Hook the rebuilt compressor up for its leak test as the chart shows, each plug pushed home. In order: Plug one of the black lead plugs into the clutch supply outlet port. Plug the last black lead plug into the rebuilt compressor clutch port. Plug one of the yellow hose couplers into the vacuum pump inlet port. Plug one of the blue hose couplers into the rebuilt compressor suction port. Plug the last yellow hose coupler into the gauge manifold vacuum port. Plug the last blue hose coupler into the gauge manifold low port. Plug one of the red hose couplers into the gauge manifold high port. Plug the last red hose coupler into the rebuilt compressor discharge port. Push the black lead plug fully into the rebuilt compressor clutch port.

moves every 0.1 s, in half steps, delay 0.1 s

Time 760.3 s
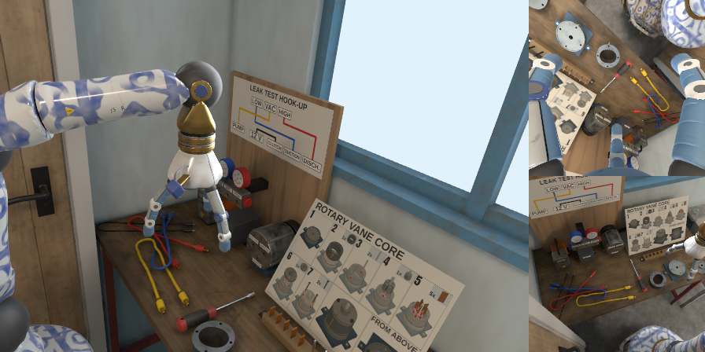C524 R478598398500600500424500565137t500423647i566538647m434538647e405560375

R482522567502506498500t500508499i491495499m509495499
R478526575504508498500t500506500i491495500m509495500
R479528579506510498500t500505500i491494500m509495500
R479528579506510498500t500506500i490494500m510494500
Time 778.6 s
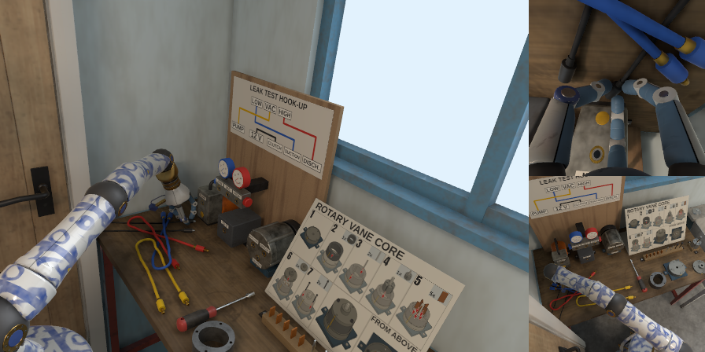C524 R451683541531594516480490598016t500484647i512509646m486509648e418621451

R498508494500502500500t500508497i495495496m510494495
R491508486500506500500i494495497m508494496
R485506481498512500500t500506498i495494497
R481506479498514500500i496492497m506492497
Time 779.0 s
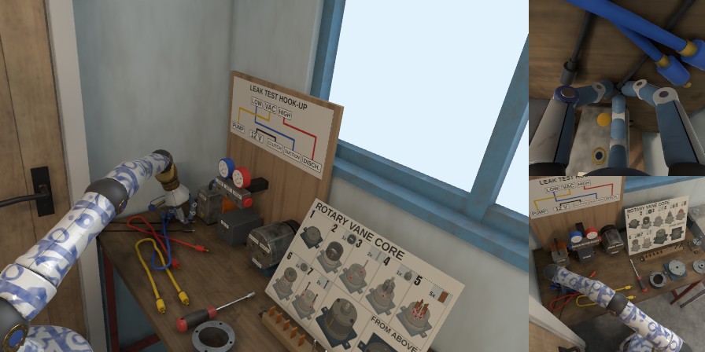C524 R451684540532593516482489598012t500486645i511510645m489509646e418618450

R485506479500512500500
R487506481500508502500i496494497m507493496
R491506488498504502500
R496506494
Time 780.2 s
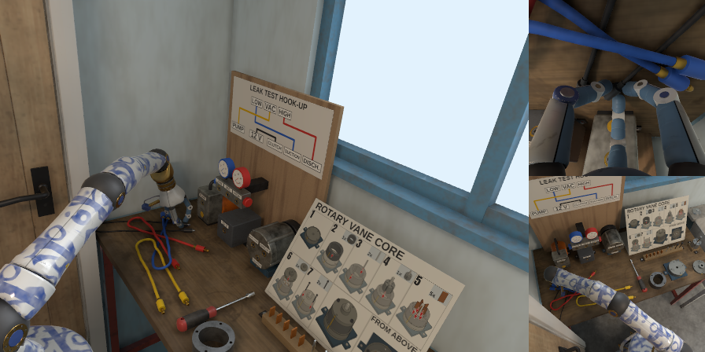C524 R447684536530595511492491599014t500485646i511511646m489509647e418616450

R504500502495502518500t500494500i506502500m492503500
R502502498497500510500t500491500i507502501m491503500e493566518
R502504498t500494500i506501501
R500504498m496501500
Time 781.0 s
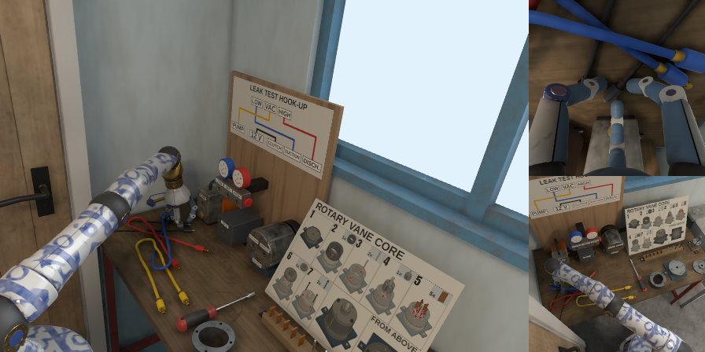C524 R448684536518598506494494600030t500477646i518512646m479513646e418629453

R500506500t500501501i502498502m502498500
Rt500504500i499498501m504498500
R500508500t500504500i498498501m504498500
R502510502t500505500i497497500m504498500
R502512500t500504500i498497501m504498500
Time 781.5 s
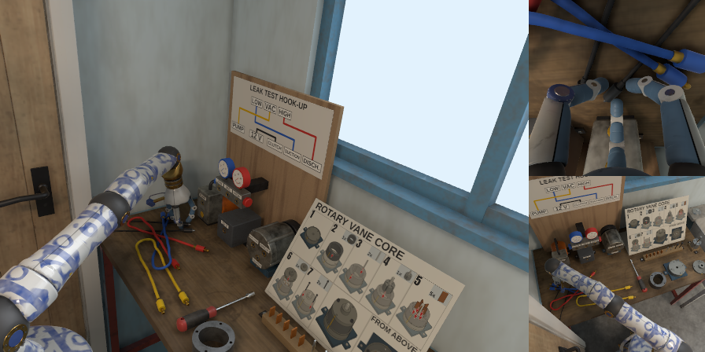C524 R447684536517598507494494600026t500479646i518512646m481511646e418629453

R502512500t500504500i498497501m504498500
Rt500504501i498497501m504497500
Rt500499501i498497501m500499500
Rt500498500i497496500m499500499
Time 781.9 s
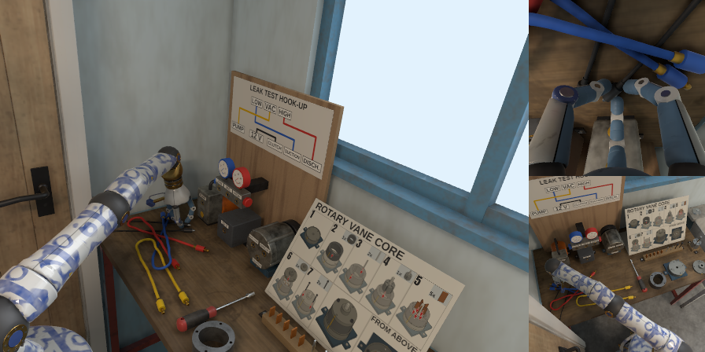C524 R447684536517598507494494600018t500483646i514510646m485509647e418629453

R502514504500500496500i496496500
R500514502502500492500
R498514502503500482500i497497500
R498516500504502474500i497497500
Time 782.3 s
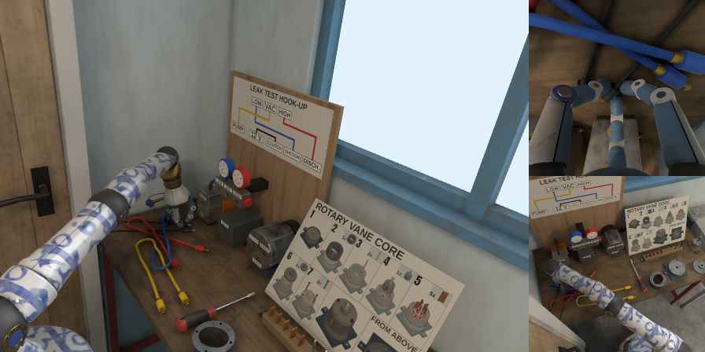C524 R447684536520598507494494600016t500482646i510507646m484509646e418626453

R498516500504502470500i497496500
R498516500506500470500t500498501
R498518500506500470500t500499501i500498500m501499500
R500518500504500474500t500503499i497496497m505497498
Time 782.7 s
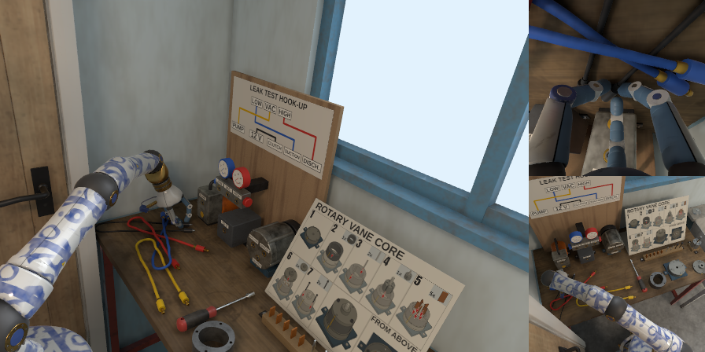C524 R447684536541591510493492599014t500483646i506506646m484509646e412614450

R502518502503500484500t500504499i495494496m507496497
Ri496494497
hold
Ri496494497
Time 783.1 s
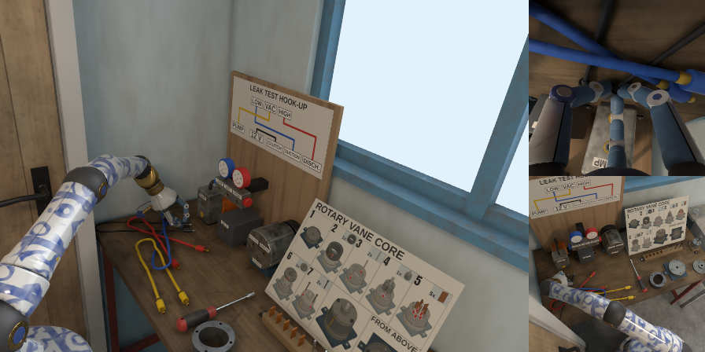C524 R447684536552584512492491599009t500484644i505507645m488507645e407612450

R504514502500500502500t500504499i495493496m504497498
R504514504498500508500t500505499i494493495m505496497
R506512504497500516500i493492495m505496497
R506512504497500520500
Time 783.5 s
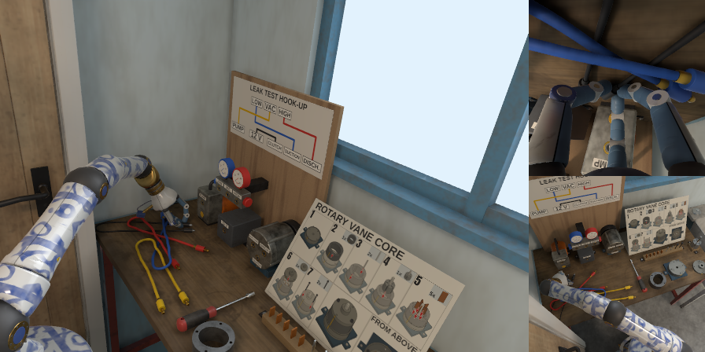C524 R447684536550586511493491599008t500484645i505506645m490507644e408613450

R506510504497500520500
R506510502497500518500
R504510502499500514500t500506498m505496497
hold
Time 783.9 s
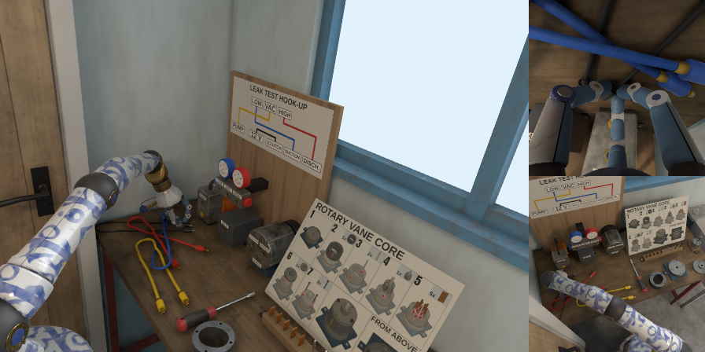C524 R447684536538592508494493600008t500484645i504506645m490507644e413616451

hold
hold
R502510502500500506500t500509497i490491493m508494496
R504510502499500510500t500509496i490490492m508493495
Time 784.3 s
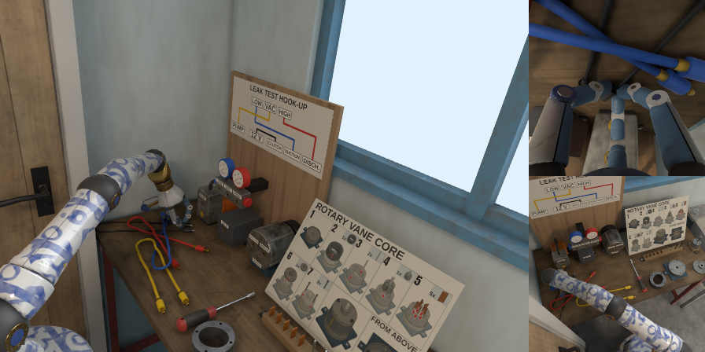C524 R447684536535593508494493600008t500484645i504506645m491507644e414617451

R504510502499500512500m508493495
R504508502499500512500t500510496i489490492
hold
hold
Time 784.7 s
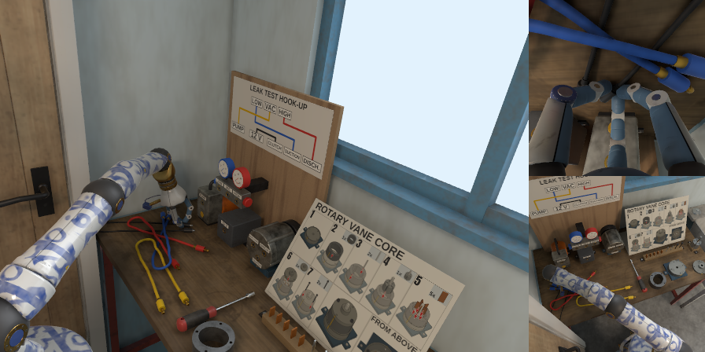C524 R448684536528596507495494600007t500484645i504506645m491507644e416621452

R500502500
R500492500
R496478498500498502500
R492462492500494500500t500507497i494493495m505496497
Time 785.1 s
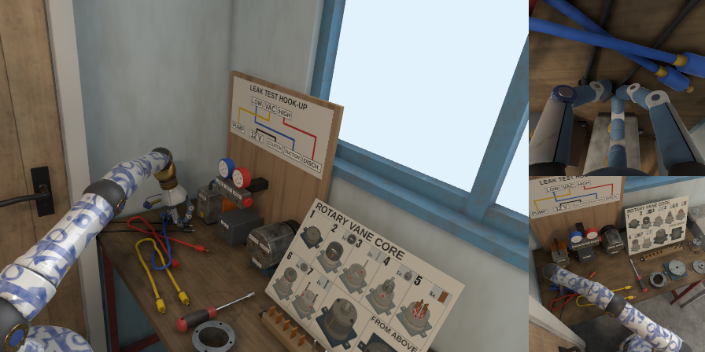C524 R448683536527596507495494600007t500484646i503506645m491507644e416621452

R481452481500488500500i495493496
R478448467500480500500t500504499i498495498m502498499
R497456444500470500500e524392438
R522470423498464500500t500501500i496498498m503500499
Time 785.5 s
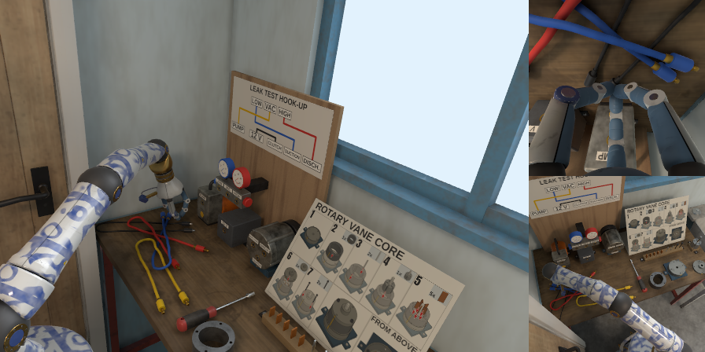C524 R445676533526596509488494599001t500488644i503502644m491504644e416607446

R539484416498460500500t500498502i502502503m498503503
R529494446498472500500t500501502i500500503m500502503
Ri500500502m501501502
Rt500504500m504498500
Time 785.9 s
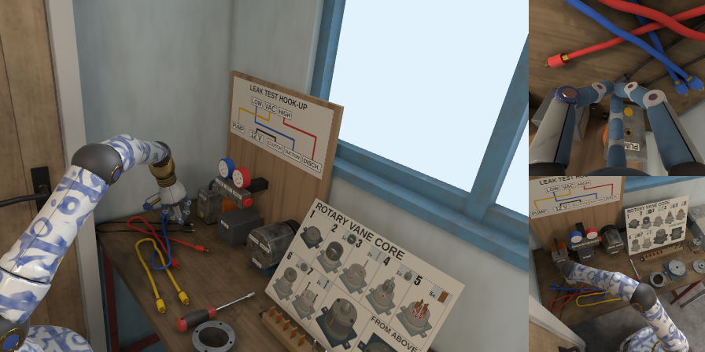C524 R450670517524596516462494592005t500487646i504503646m489506646e423589431

Rt500505500m504497500
R500500500500500500500t500501500i503502500m501499500
R500502508t500494499i509505499m495503499
R501504518t500488499i514507499m490506499
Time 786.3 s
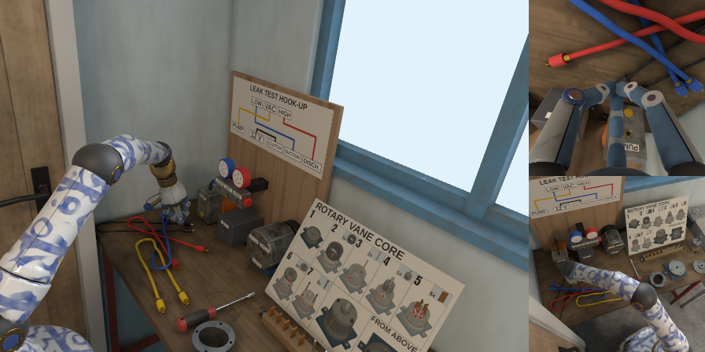C524 R450671518524596515461495592002t500490647i505503647m491505647e423589431

R500510534500510502500t500487500i514508500m489507500
R501516552500522504500
R502518562500530504500
R504518562502536504500
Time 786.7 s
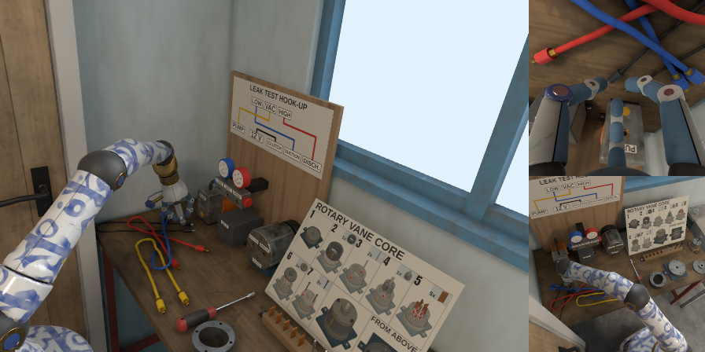C524 R450672525523596513468494595029t500477647i519511647m481511647e423597438

R503516552502530502500
R502512540502518500500
R501508524502508500500
hold
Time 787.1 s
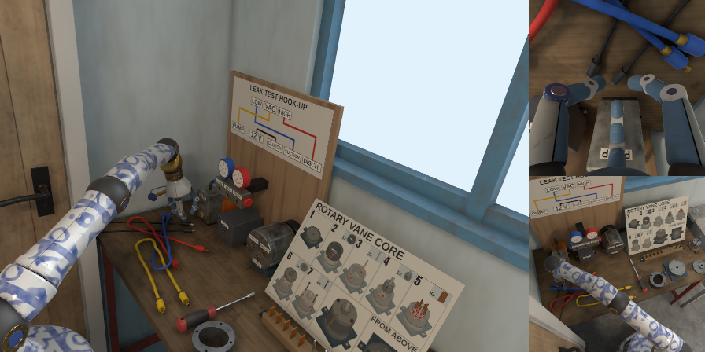C524 R450675536523597509488493599033t500476647i521512647m479512647e419620451

hold
hold
R500512502500504500500
R500526504500506500500
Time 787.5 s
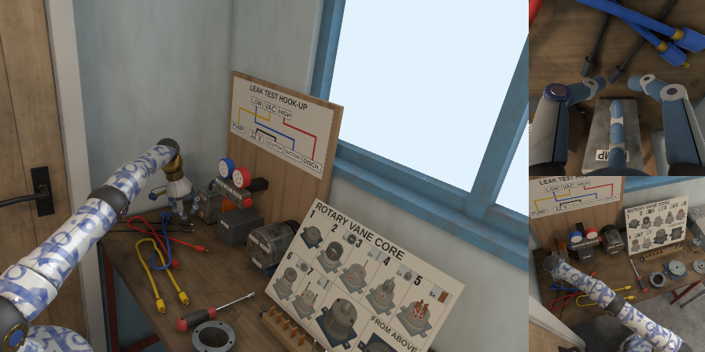C524 R450676537523597509489493599033t500476647i521512647m479512647e418625452

R500532504500506502500e497544510
R500528502500504502500e492546508
R500522502e496526504
R498516502e500498498
